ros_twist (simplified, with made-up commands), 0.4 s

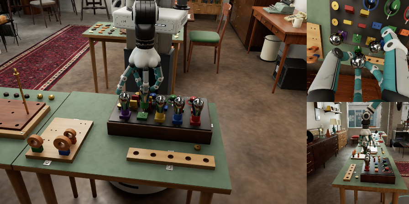R 547 187 228, 0 0 -100, 53 85 0, 36, tips 0 -25 145, 89 -29 145, 16 22 146, -15 21 146, -91 -30 145. Base. Camera 1265 424 633, -82 -23 -53, -29 96 3

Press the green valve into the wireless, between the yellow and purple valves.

twist: {linear: {x: -0.013, y: -0.027, z: -0.008}, angular: {x: 0.00, y: 0.00, z: 0.04}}
gripper: {position: 0.021}
thumb: {thumb_x: 0.000, thumb_y: 0.000, thumb_z: 0.000}
index: {index_x: 0.000, index_y: 0.000, index_z: 0.000}
middle: {middle_x: -0.003, middle_y: 0.000, middle_z: 0.000}
ring: {ring_x: 0.000, ring_y: 0.000, ring_z: 0.000}
little: {little_x: 0.003, little_y: 0.002, little_z: -0.001}
cmd_vel: {linear: {x: 0.000, y: 0.000}, angular: {z: 0.000}}
